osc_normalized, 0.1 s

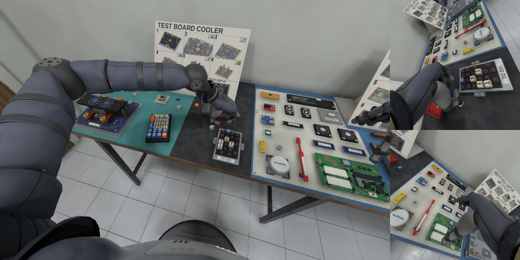R 400 -370 1037, 1 0 -100, 99 -17 1, 96, tips 15 -12 123, 21 106 124, 4 106 125, -13 107 122, -28 104 102. L 503 -34 908, 0 0 -100, -29 96 0, 12, tips 18 -28 107, 17 -66 108, 6 -43 74, -10 -40 66, -22 -39 60. Base. Camera 125 12 1335, 61 10 -78, 16 -99 0

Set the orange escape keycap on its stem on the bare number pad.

[0.000, 0.000, 0.000, 0.000, 0.000, 0.000, -1.00, 0.000, 0.000, 0.000, 0.000, 0.000, 0.000, 0.000, 0.000, 0.000, 0.000, 0.000, 0.000, 0.000, 0.000, 0.000, 0.114, 0.103, 0.004, 0.000, 0.001, 0.231, 0.75, 0.000, 0.000, 0.000, 0.000, 0.000, 0.000, 0.000, 0.000, 0.000, 0.000, 0.000, 0.000, 0.000, 0.000, 0.000, 0.000, 0.000, 0.000]
